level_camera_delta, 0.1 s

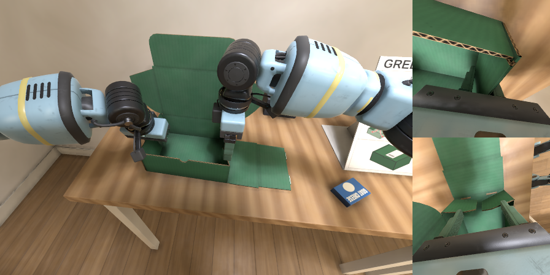R 59 351 308, 0 100 0, -13 0 -99, 84. L -152 413 361, 6 94 34, -99 1 15, 27. Base. Head 1 47. Camera 1301, 0 74 68, 100 0 0

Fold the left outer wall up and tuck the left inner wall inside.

R500513502500500499501 L492502503500499501490 B500500500 E501500
